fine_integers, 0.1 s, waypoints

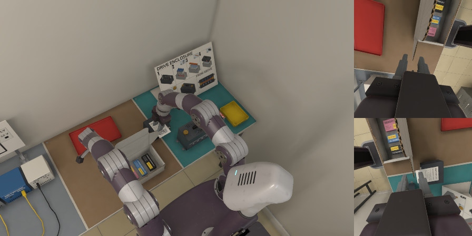R 522 -129 1033, 0 18 -98, 100 1 0, 30. L 524 170 1026, 0 -17 -99, -100 0 0, 30. Base. Camera -73 302 2284, 39 -37 -84, -57 -82 9
52185,-12935,103327,-21221,-21350,-1902,2990,52371,17048,102612,21348,-21236,1808,2982,0,0,0

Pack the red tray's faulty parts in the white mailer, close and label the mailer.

52216,-12976,102738,-21222,-21352,-1903,2990,52141,16687,101918,21347,-21235,1803,2982,47,-36,2
